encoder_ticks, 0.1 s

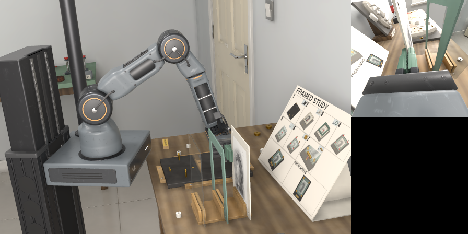R joints -17 52 112 -93 89 -16, 503 -62 135, 34 -94 0, -94 -34 0, 2. Torso joints 539. Base. Camera 610 -1325 711, -20 92 -33, 98 19 -8
1857,2636,3324,990,3061,1863,2,539,0,0,2048

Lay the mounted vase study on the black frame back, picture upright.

1857,2621,3332,990,3060,1858,0,539,0,0,2048
